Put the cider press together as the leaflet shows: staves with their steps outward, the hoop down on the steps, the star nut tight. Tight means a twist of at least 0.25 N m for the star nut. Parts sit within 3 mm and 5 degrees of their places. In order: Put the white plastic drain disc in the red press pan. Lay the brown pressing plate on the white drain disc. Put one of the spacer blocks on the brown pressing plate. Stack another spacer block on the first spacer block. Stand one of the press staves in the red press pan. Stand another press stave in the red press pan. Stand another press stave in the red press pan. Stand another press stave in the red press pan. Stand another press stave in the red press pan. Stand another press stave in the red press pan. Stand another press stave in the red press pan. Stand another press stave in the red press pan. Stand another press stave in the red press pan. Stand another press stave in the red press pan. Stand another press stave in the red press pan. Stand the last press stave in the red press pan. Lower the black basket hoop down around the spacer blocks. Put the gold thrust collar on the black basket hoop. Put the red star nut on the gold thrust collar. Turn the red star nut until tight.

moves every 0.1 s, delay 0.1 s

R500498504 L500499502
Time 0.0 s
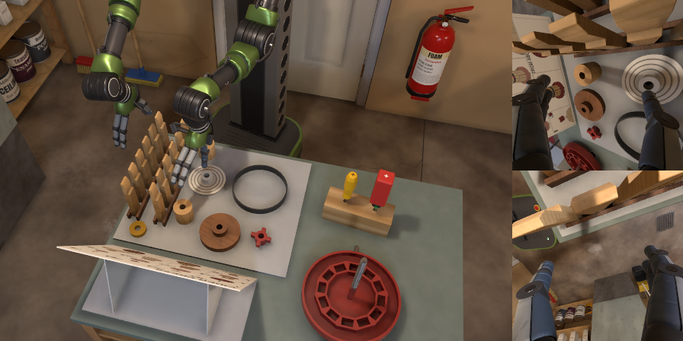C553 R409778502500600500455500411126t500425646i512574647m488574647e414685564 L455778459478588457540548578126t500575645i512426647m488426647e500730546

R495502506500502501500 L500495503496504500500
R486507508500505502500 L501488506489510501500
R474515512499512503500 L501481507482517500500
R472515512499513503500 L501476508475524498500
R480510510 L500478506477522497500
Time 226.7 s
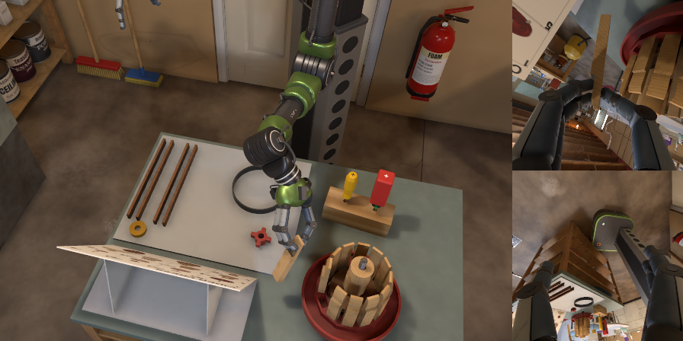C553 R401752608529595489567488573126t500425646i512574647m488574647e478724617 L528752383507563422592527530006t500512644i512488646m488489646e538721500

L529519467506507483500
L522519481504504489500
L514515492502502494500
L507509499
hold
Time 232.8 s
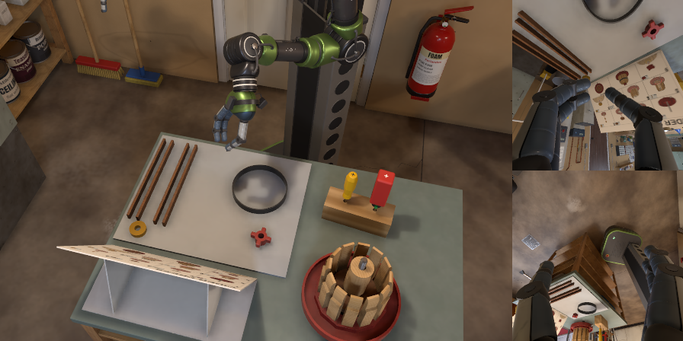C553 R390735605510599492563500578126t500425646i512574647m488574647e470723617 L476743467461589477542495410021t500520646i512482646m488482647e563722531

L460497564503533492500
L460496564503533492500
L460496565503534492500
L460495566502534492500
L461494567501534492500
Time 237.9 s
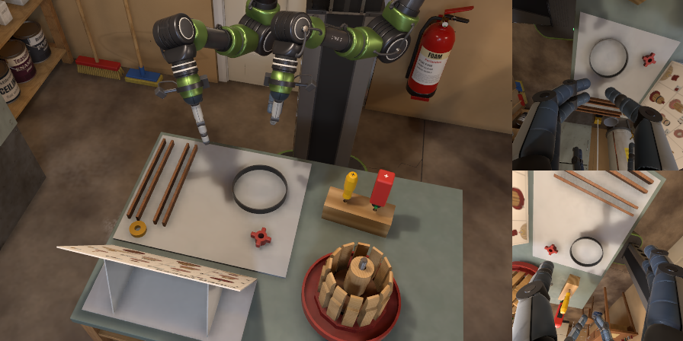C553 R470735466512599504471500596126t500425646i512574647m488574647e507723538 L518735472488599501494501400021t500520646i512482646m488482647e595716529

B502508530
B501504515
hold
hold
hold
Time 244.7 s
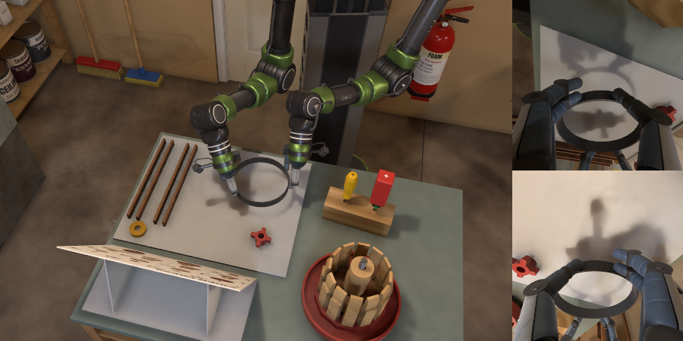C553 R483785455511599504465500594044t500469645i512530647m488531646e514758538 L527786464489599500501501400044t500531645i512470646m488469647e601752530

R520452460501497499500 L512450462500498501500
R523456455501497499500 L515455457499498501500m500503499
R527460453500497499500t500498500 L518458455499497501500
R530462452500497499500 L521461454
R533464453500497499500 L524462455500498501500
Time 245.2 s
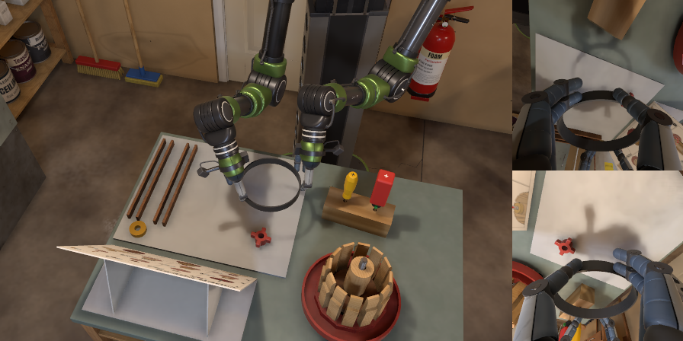C553 R492766434511599506461499592044t500468645i512530647m488530647e507754519 L535766444489599500505501400044t500531645i512470646m488470647e597747519

R534464453500497499500 L526463456500498501500
R536465454500497500500 L527463456499497501500t500502501
R537465454500497500500 L528463456
R538466454499497499500 L530464456499498501500
R540467454499497499500 L531465457499498501500
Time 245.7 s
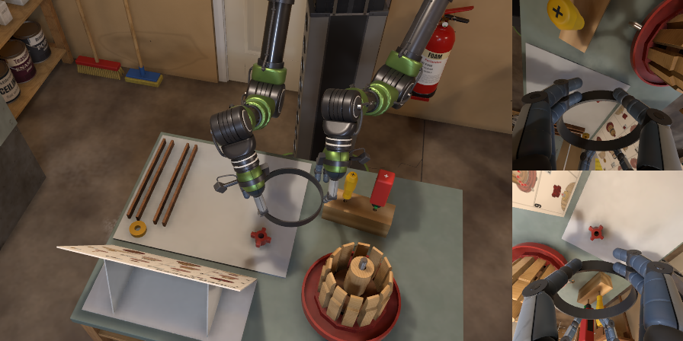C553 R504752414511599506458499591044t500468645i512530647m488530647e508744499 L548752426488599500509501400044t500531646i512470646m488470647e596740506

R541468454499497499500t500500501 L532467457
R542470454 L533469456499498501500m500503500
R543473454500498499500 L534473455
R544477453500498499500 L535477454499498501500t500501500
R545485453m500498499 L536484453
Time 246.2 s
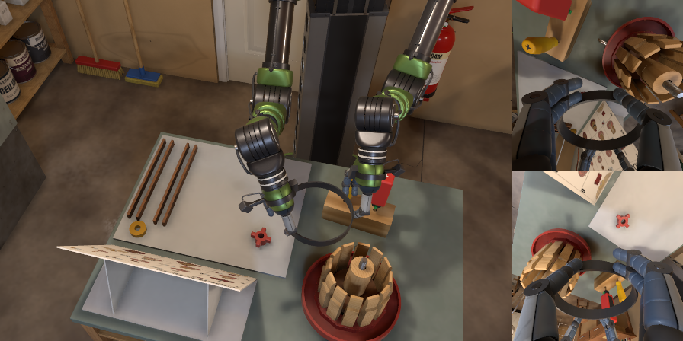C553 R518742395511599507456498590044t500469646i512530647m488530647e513731481 L561742408488599499511501401044t500532646i512470646m488470647e600731493

R545494453499498499500 L537493453
R544506455 L536505454m500503499
R542517459499498500500t500500499 L534517458
R538526465 L529526463t500501499
R532530472 L523530470499499501500
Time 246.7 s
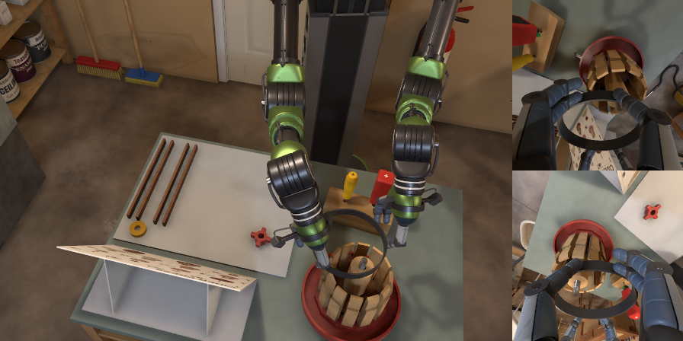C553 R535747375510599507454498589044t500469645i512530647m488530646e520718470 L578748388488599500512501401044t500531645i512470646m488470646e607725483

R523529481 L515528480
R516523490 L508522488t500501500
R510514497m500498500 L502513495
hold
hold
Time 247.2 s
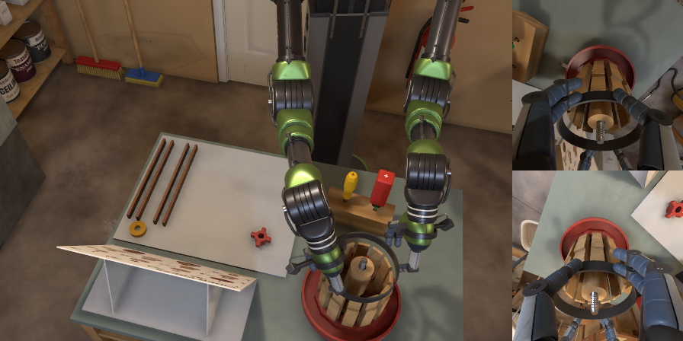C553 R539755370510599507454499589044t500469645i512530647m488530646e523715468 L582755383488599499513501401044t500531645i512470646m488470646e610724482

Lt500501501m500504500
hold
Rt500500501
R506500503 L498499501
R507501504 L499500502
R507504505 L499503503
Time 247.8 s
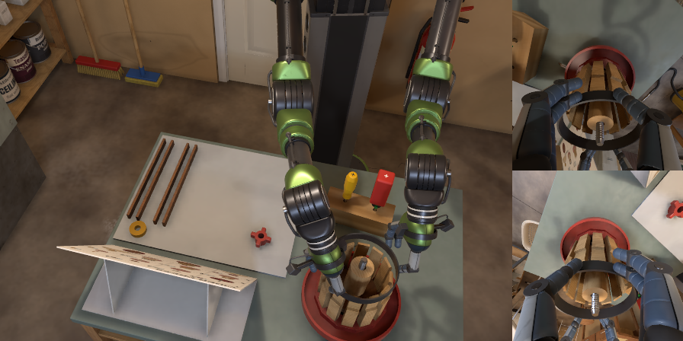C553 R539755370510599506454499589044t500469646i512530647m488530647e523715468 L582756384488599499513501401044t500532646i512470646m488470647e610725482

R507506505 L499505502
R506509504 L498508502t500500499
R505511503 L497510501t500499500m500503499
R505515503 L497514501
R505519503t500500499m500497500 L497518501
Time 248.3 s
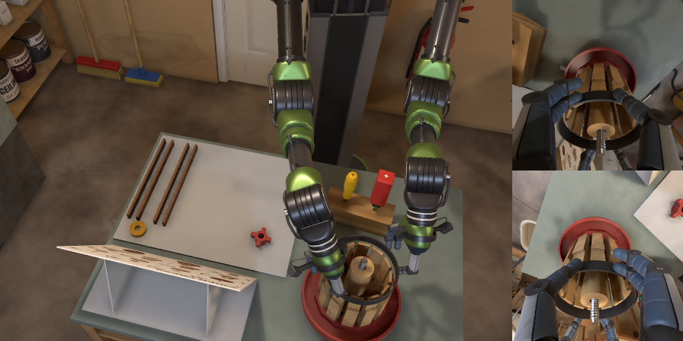C553 R540760370510599506454499589044t500469646i512530647m488530647e523716469 L583760384488599499513501401044t500531646i512470646m488470647e610726483

R505520503 L497519501m500504499
R505518503 L497517501t500501500
R504514503 L497513501
R504511503 L497510501
R504508503 L497507501
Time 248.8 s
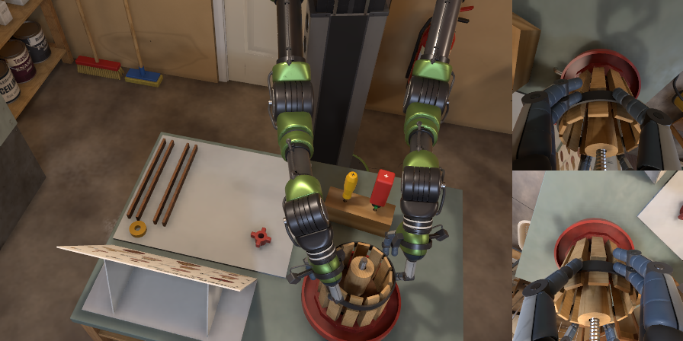C553 R540768370510599507454499589044t500469645i512530647m488530647e523717469 L583768384488599499513501401044t500531646i512470646m488470647e611728484

R504505503 L497504500
R504503503 L497502500
hold
Rt500500501 Lt500501500
hold
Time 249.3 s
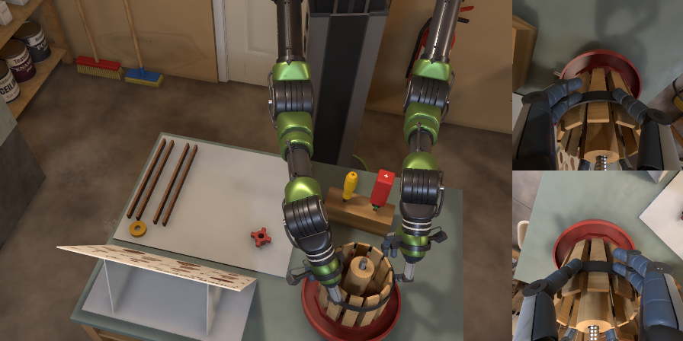C553 R540769370511599506454499589044t500469646i512530647m488530647e523717469 L583769384488599499513500401044t500531645i512470646m488470646e611728485

Lm500504499
L497500501
R501500502t500496500i500504500m500502500 L500499502t500505500i500496500m500500499
R491497499t500495500m500503500 L510496505t500506500m500499500
R477494497500497502500t500493500i500505500m500505500 L524493510501499500500t500506500
R461490497498492509500t500489500i500509500m500510500 L543492520504496500500m500498501
R452489502496485515500t500493500 L555493529508493500500t500500501m500497501
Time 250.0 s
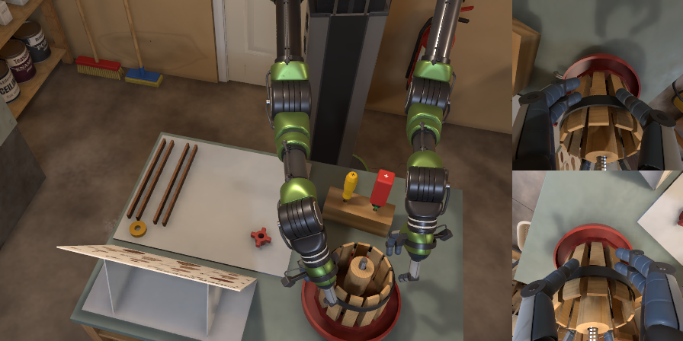C553 R531767369505600506449498586060t500460646i512537647m488537647e520715468 L592767388488599501516502401052t500537645i512467646m488468646e614731487

R449491511496478522500 L564496537512488501500t500499500
R450495519496473526500 L566500541516485502500t500498500m500498500
R453499523498470528500 L566506544518482502500
R457502526499468528500 L564510546520481503500
R461504526501467527500 L562513548520481503500
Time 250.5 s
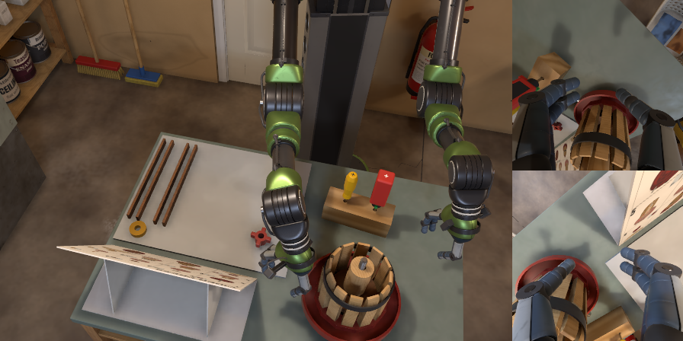C553 R512766375471596497425480563066t500458646i512541647m488541647e517724474 L616768403483597517535522409052t500535646i512466646m488466647e626738492

R463505527503466526500 L559515549519482503500
R464505526504465525500 L555513546517485503500
R465505526505464524500 L549510540513488503500
R466506525506464522500 L540505532510492502500
R466506525507464521500 L530502523506495502500
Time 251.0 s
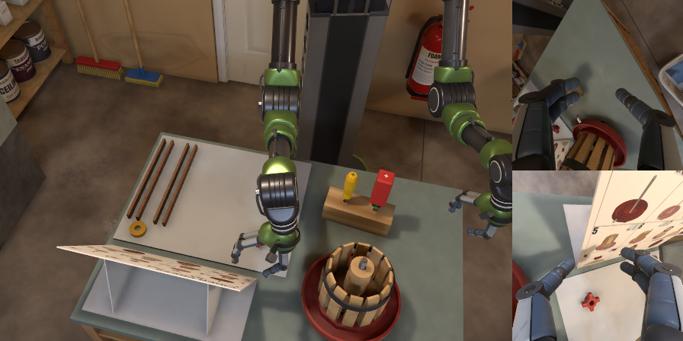C553 R496768386445581478416449519066t500458646i512541647m488541647e516735485 L638773422473590534551543425052t500535646i512466646m488466647e636742498

R466506524508463520500 L518501514504497501500
R466507524509463519500
R466507523510463517500
R467507523510463516500 L500499501
R467506523510463515500
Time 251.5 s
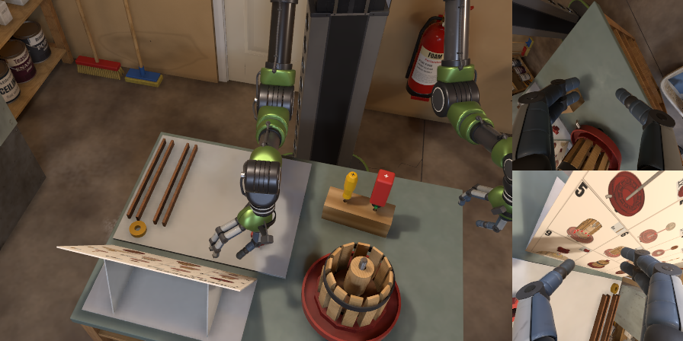C553 R481771395443570456437429470066t500458646i512541647m488541647e513744497 L643774425471589536552546428052t500535646i512466646m488466647e638743499

R467506522511463514500
R467506522511463513500
R466506521512463513500
R466506521512463512500
R466506521513463512500
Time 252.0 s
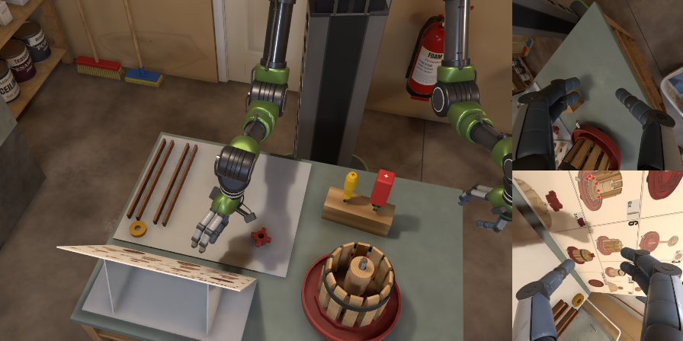C553 R466774404461569439483429431066t500458646i512541647m488541647e508748505 L643774425471589536552546428052t500535646i512466646m488466647e638743499

R466506520514464511500
R465507520515464511500
R465507520515464510500
R464507520516463510500
R463507520518464510500
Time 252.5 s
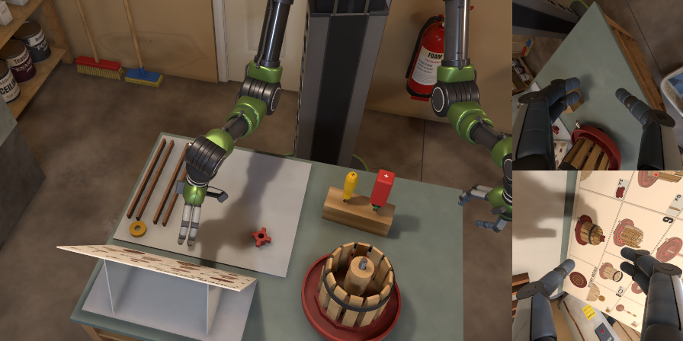C553 R452777411482577439529444422066t500458646i512541647m488541647e502748508 L642774425471589536552546428052t500535646i512466646m488466647e638743499

R462508520519464509500
R462508520520464509500
R461510521521465508500
R459511522523465508500
R458514523524466507500
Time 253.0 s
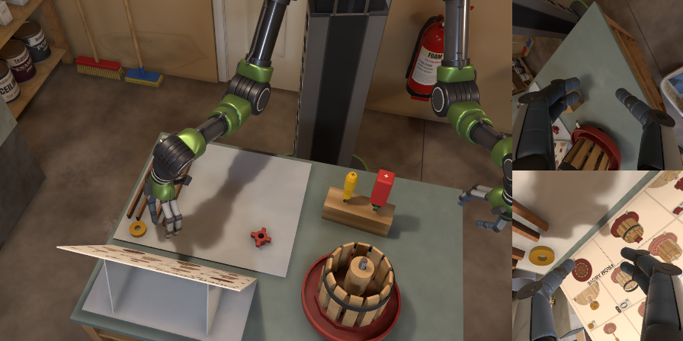C553 R434782421500593462576475440066t500458646i512541647m488541647e493744504 L642774425471589536552546428052t500535646i512466646m488466647e638743499

R457517524525468506500
R459520524525471505500
R465524521522476504500
R475526516517482502500
R486526510511489501500
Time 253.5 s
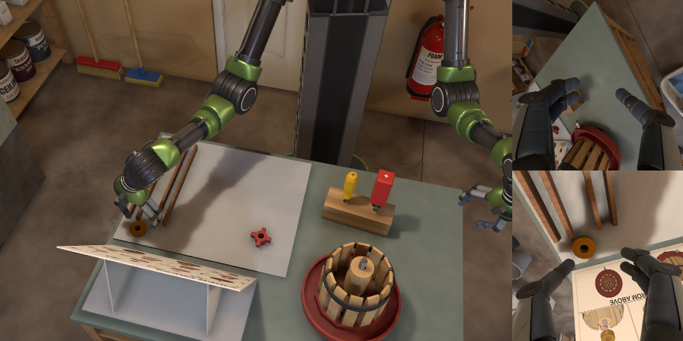C553 R420791429504600493594494466066t500458646i512541647m488541647e484737498 L642774425471589536552546428052t500535646i512466646m488466647e638743499

R494522505506494501500
R499513502
hold
hold
hold
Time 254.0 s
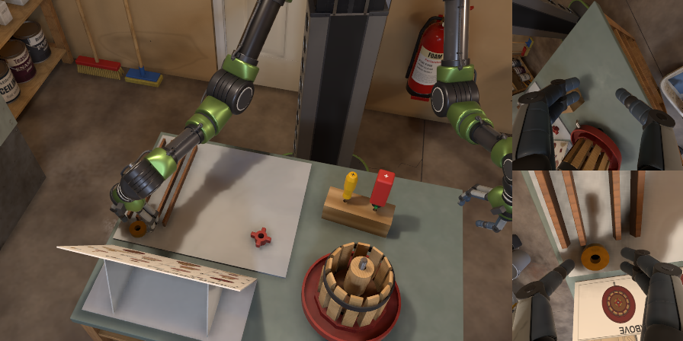C553 R418797430503600498596496471066t500458646i512541647m488541647e483735497 L642774425471589536552546428052t500535646i512466646m488466647e638743499

hold
R499505499500501500500
R497510498
R497513498
R498512499t500504500i500496500m500496500
R499510500t500512500i500488500m500488500
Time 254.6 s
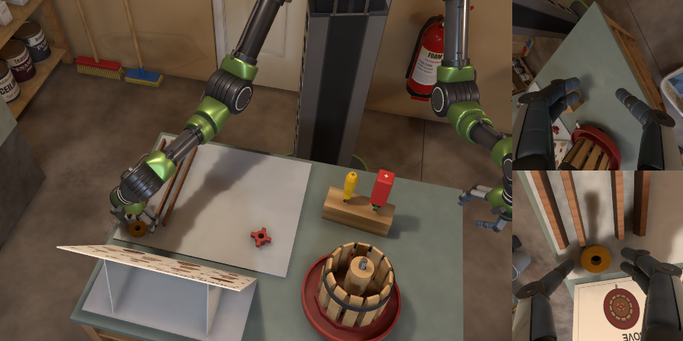C553 R417802429503600498595496470065t500458646i512541647m488540647e482733495 L642774425471589536552546428052t500535646i512466646m488466647e638743499

R500507501
Rt500512500i500488500m500488500
Rt500513500i500488500m500488500
Rt500505499i500497499m500497499
Rt500508497i500495498m500494498
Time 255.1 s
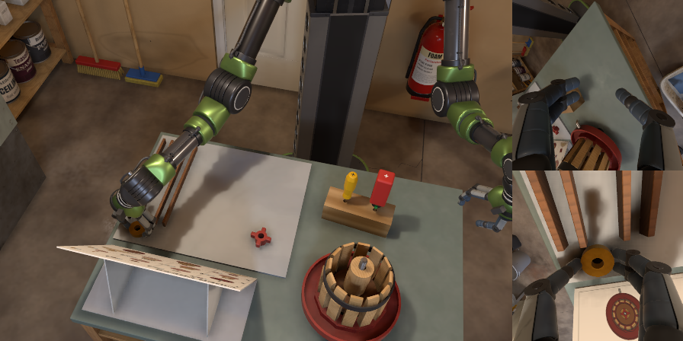C553 R417803429503600498595497470040t500470646i512528647m488528647e482732495 L642774425471589536552546428052t500535646i512466646m488466647e638743499

Rt500515494i500490496m500490496
Rt500516495i500489497m500489497
Rt500517495i500488497m500487497
hold
R502494501t500516496
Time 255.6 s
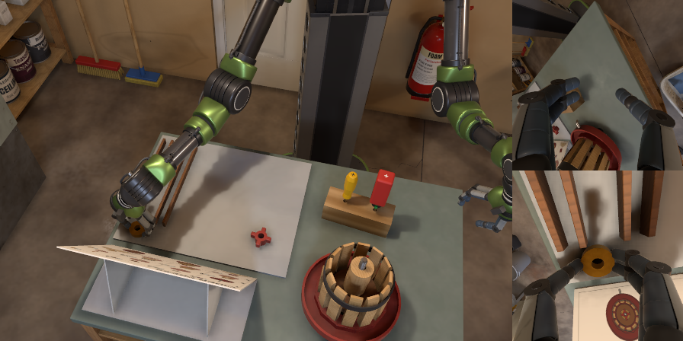C553 R417803429503600498595497470038t500472645i512527646m488527646e482733495 L642774425471589536552546428052t500535646i512466646m488466647e638743499

R503485500m500488497
R509474498500499500500
R519467494500497500500
R533463490500495500500t500514496m500489497
R547460484500493500500t500515496i500487497m500488497
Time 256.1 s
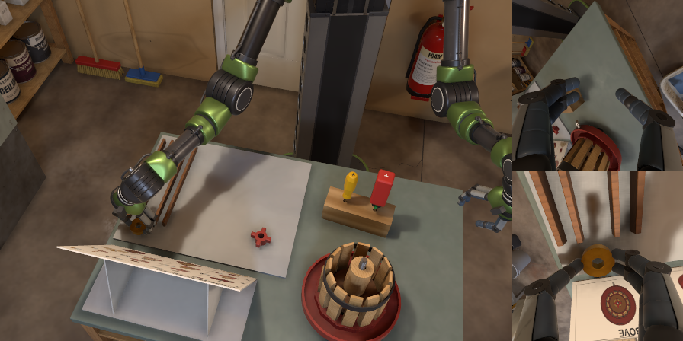C553 R420796428503600498596496472038t500472645i512527646m488527646e485735496 L642774425472589536552546428052t500535646i512466646m488466647e638743499

R559460479500491500500
R566461476500489500500
R570463476500487499500
R571464475500486499500
R572465475501485499500
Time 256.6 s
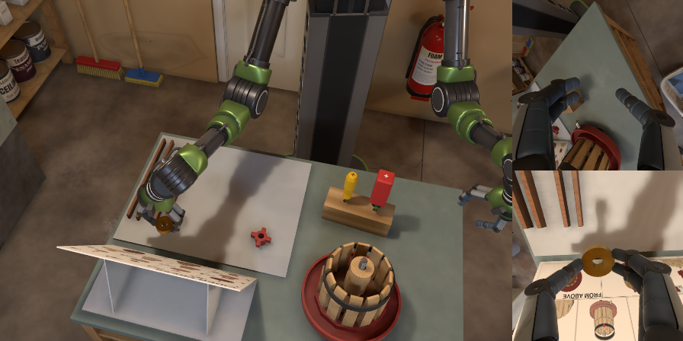C553 R449778417503600499599497488038t500472645i512527646m488527646e497739495 L642774425471589536552546428052t500535646i512466646m488466647e638743499

R572466475501484500500
R572467475500483500500
R572468475500483500500
R572468475500482499500
R572468475500482499500
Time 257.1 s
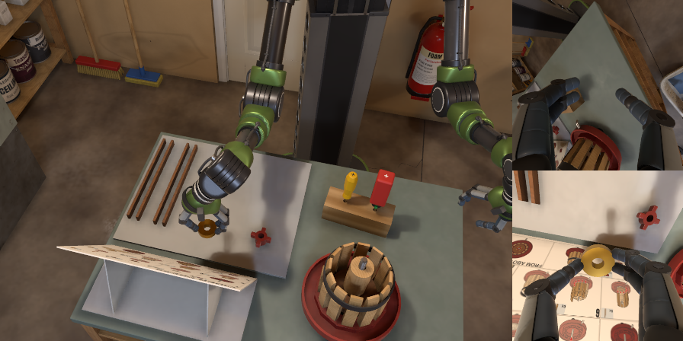C553 R479765406503600500599497513038t500472645i512527646m488527646e509738489 L642774425471589536552546428052t500535646i512466646m488466647e638743499

R572468475500482499500
R572468476500482500500
R572468475500482500500
R572468476500482499500
R572469475500482499500
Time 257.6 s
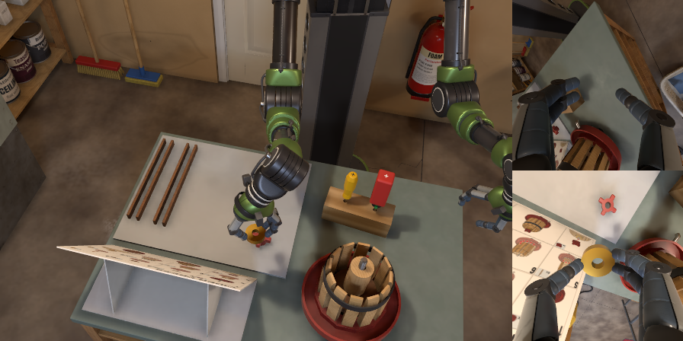C553 R506753396503600501593497536038t500472645i512527646m488527646e522731481 L643774425471589536552546428052t500535646i512466646m488466647e638743499

R572470475499483499500
R573473475499484500500
R574477475499485500500
R573481475500486499500
R570486477500488499500
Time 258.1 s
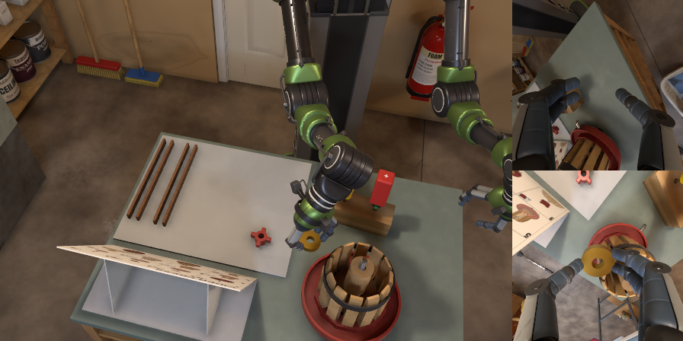C553 R538743385502600502582497558038t500472645i512527646m488527646e537718472 L643774425471589536552546428052t500535646i512466646m488466647e638743499

R561491480500491499500
R549497485499493499500
R533503490
R518510495
R507511498499499500500
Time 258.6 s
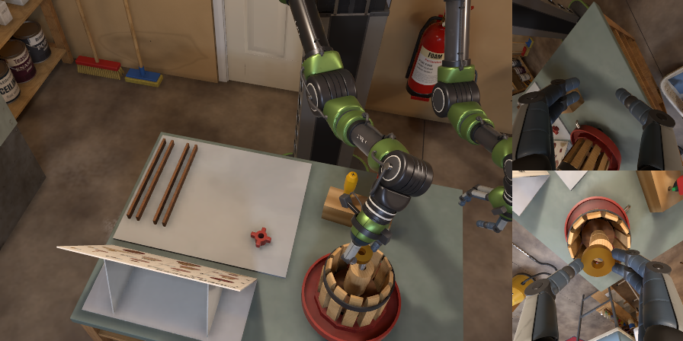C553 R560741377503600503574496567038t500472645i512527646m488527646e546707468 L643774425471589536552546428052t500535646i512466646m488466647e638743499

hold
hold
hold
hold
hold
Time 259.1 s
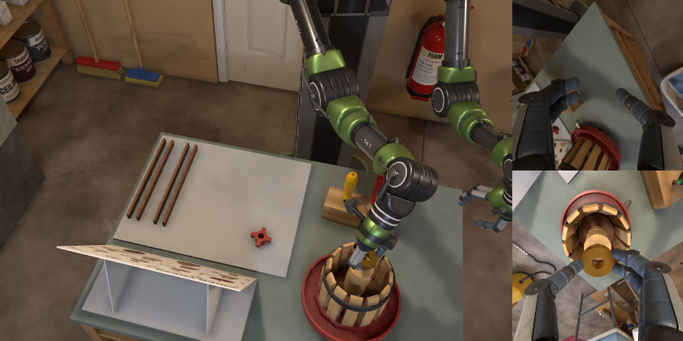C553 R561744376503600502574497567038t500472645i512527646m488527646e546707468 L643774425471589536552546428052t500535646i512466646m488466647e638743499

hold
R498498502
R497498502
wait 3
R500500503501500499500
R500502505
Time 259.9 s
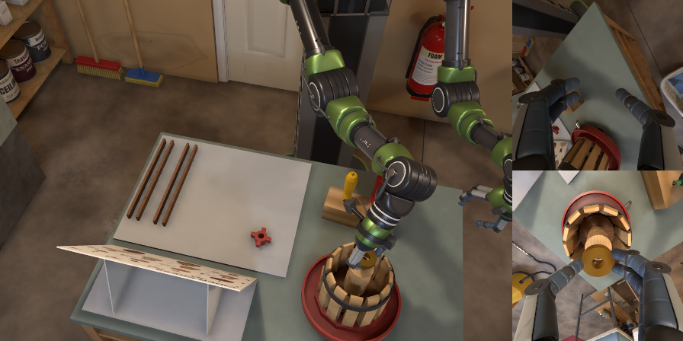C553 R561744377503600502574497567038t500472645i512527646m488527646e546707468 L643774425471589536552546428052t500535646i512466646m488466647e638743499

R499504504
R499507503
R499510502
R499513502
R499513502
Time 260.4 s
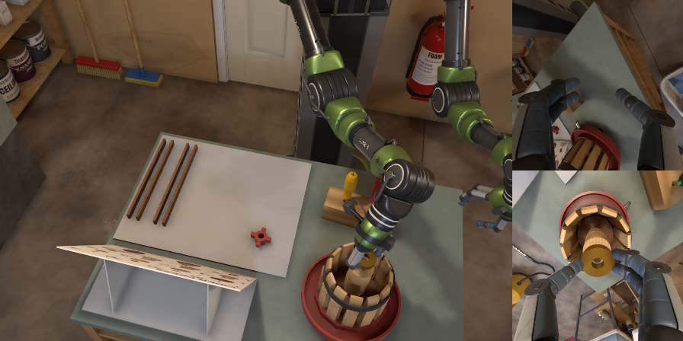C553 R561747377504600503574495567038t500472645i512527646m488527646e546709469 L643774425471589536552546428052t500535646i512466646m488466647e638743499

R499513502
R499512502
R499512502
R499509502
R499507502t500511497i500490497m500490497
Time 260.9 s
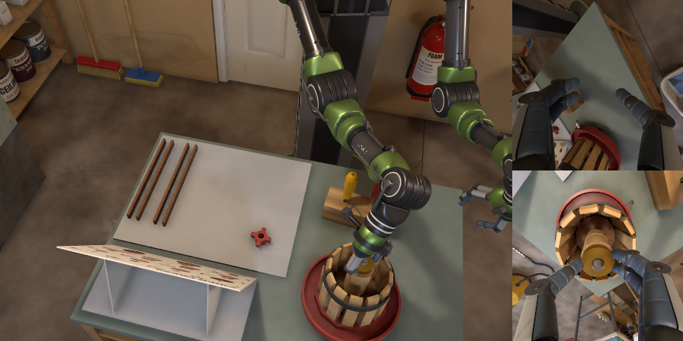C553 R561753377504600503574495567038t500472645i512527646m488527646e546710469 L643774425471589536552546428052t500535646i512466646m488466647e638743499

Rt500504499i500497499m500497499
Rt500499500i500501500m500501500
Rt500498500i500502500m500502500
Rt500497500i500503500m500503500
Rt500496500i500504500m500504500
Rt500492500i500507500m500508500
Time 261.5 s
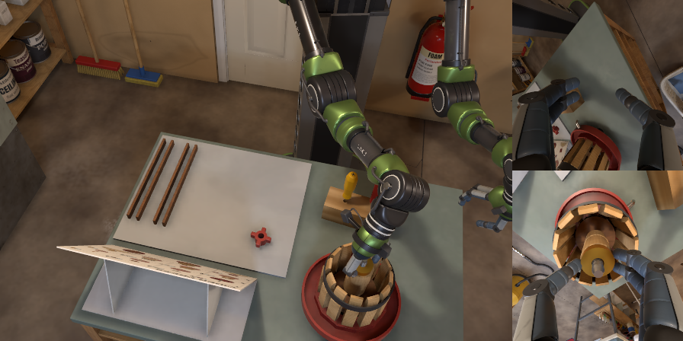C553 R561754377504600503574495567045t500468645i512531646m488530646e546711470 L643774425471589536552546428052t500535646i512466646m488466647e638743499

Rt500494500m500506500
hold
hold
hold
hold
R499488501t500498500i500502500m500502500
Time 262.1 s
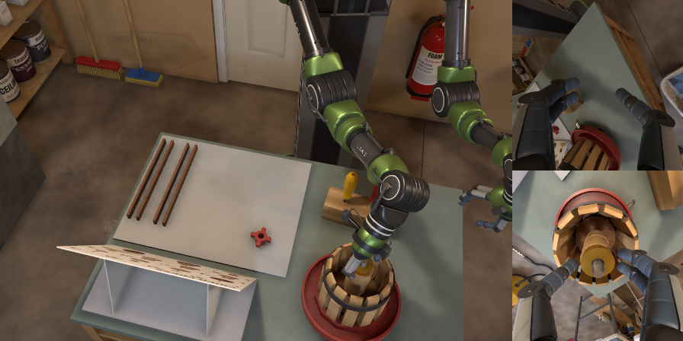C553 R561754377504600503574495567056t500463645i512536646m488536646e545711470 L643774425471589536552546428052t500535646i512466646m488466647e638743499

R498478501
R496474503500500500500
R493479507
R485487516501502500500
R474496526501503500500t500504500i500496500m500496500
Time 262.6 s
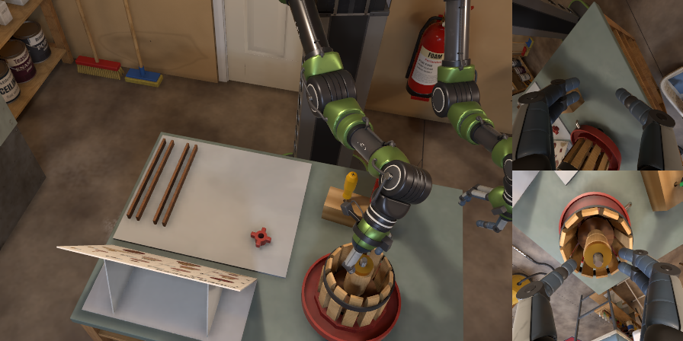C553 R559746379504600503574495567059t500461645i512538646m488538646e545711470 L643774425471589536552546428052t500535646i512466646m488466647e638743499

R461508536501505501500t500503500i500498500m500498500
R451520542502507501500t500508500i500494500m500494500
R446531543503509501500t500501500i500499500m500499500
R444538542503510501500t500507499i500494499m500494499
R443542541502510501500t500499500i500499500m500500501
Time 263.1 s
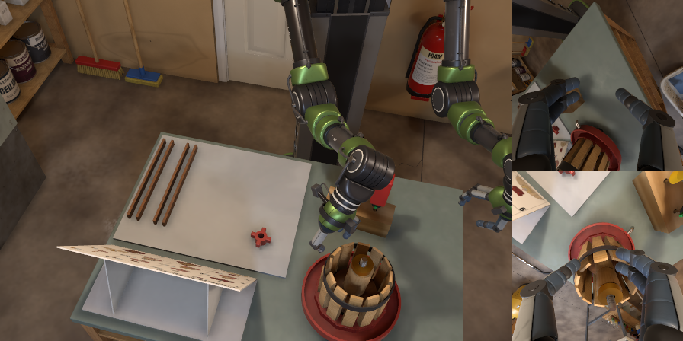C553 R540755395503600505581495559049t500467645i512534646m488533646e535730481 L643774425471589536552546428052t500535646i512467646m488466647e638743499

R443543542500510501500t500499501m500500501
R443542543499510501500
R445542544498509501500m500501500
R448544543497507502500
R453546541497506502500i500501500
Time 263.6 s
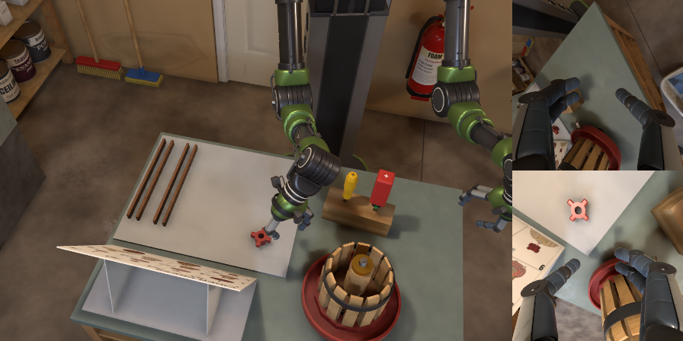C553 R516773412503600502588497547050t500465646i512533646m488533647e524746501 L643774425471589536552546428052t500535646i512466646m488466647e638743499

R462547534498505502500
R472544526
R484539516499502501500
R492531508
R497519503
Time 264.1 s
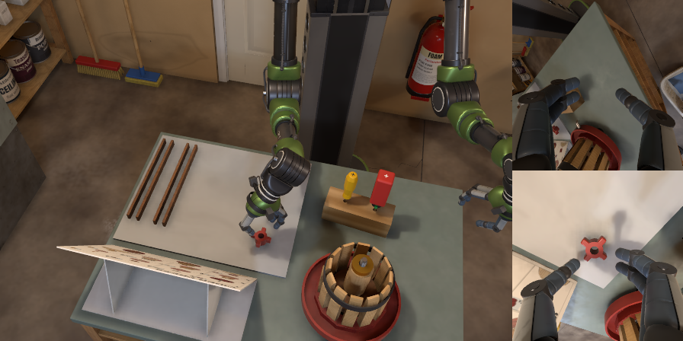C553 R505792422501600500590499543051t500465646i512533646m488534647e520753515 L643774425471589536552546428052t500535646i512466646m488466647e638743499

R499508501
hold
hold
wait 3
R501500500
hold
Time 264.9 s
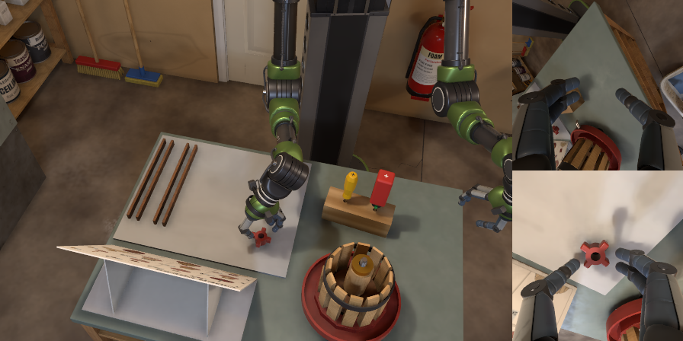C553 R505794422501600500590499543051t500465646i512533646m488534647e520753515 L643774425471589536552546428052t500535646i512466646m488466647e638743499

hold
R501499501
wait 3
R499506501
R498512501
R498516501
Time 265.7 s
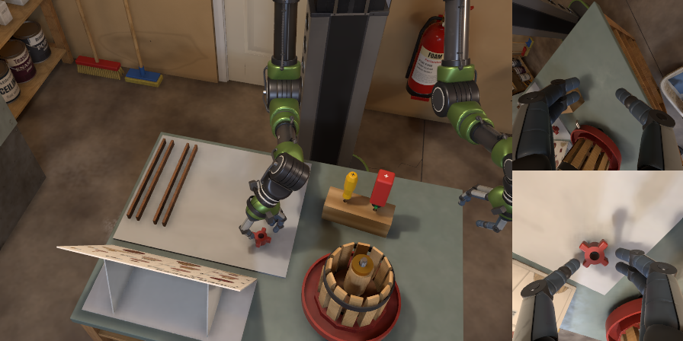C553 R505795422501600500590499543051t500465646i512533646m488534647e520753515 L643774425471589536552546428052t500535646i512466646m488466647e638743499

R498516501t500504500i500496501m500495500
R499513501t500508500i500493501m500493500
R500509501t500505499i500497500m500496499
R500505500t500503500i500497500m500497500
Rt500505500i500494500m500495500
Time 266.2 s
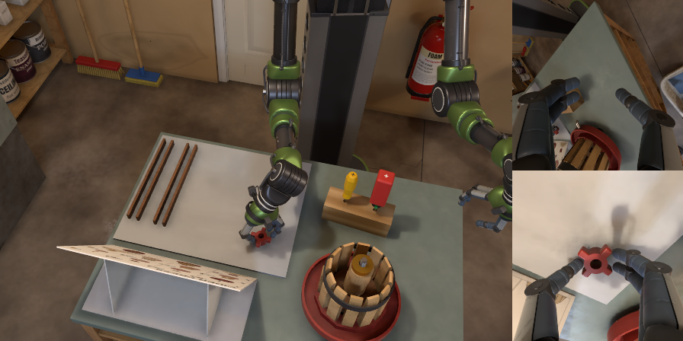C553 R505801422501600500590499543040t500471645i512529647m488528647e520754516 L643774425471589536552546428052t500535646i512466646m488466647e638743499

hold
Rt500502499i500498499m500498499
Rt500507498i500494498m500494498
Rt500514495i500489496m500489496
Rt500517494i500487496m500487496
hold
R500492501t500516495i500487497m500487497
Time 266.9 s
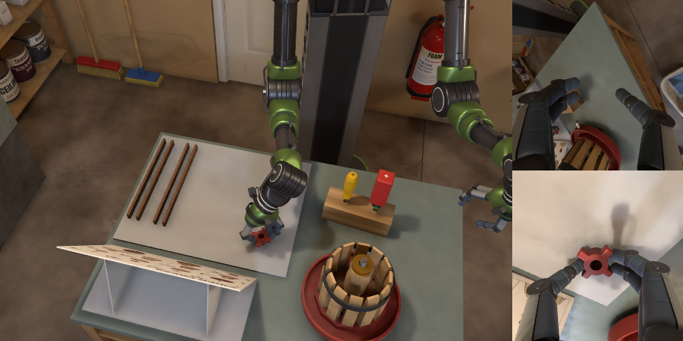C553 R505801422501600500590499543034t500475644i512526646m488526646e520754516 L643774425471589536552546428052t500535646i512466646m488466647e638743499

R500480501
R503464499500498500500
R508451494500495499500
R516441486500490499500
R525437477501486498500
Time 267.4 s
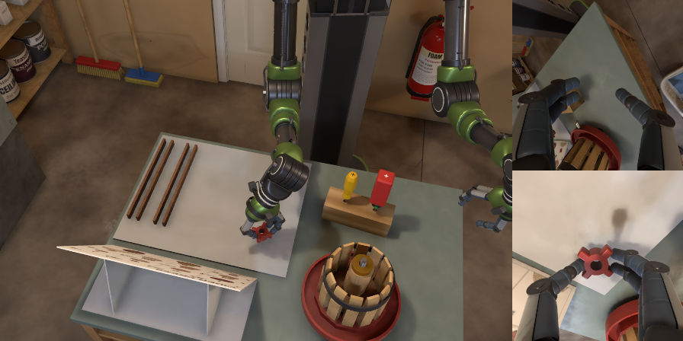C553 R506790421501600500589499546034t500475644i512526647m488526646e520752512 L643774425471589536552546428052t500535646i512466646m488466647e638743499

R533437470501481498500
R539439466501477498500
R543442463500474499500
R546445462499472499500
R547448462499471499500
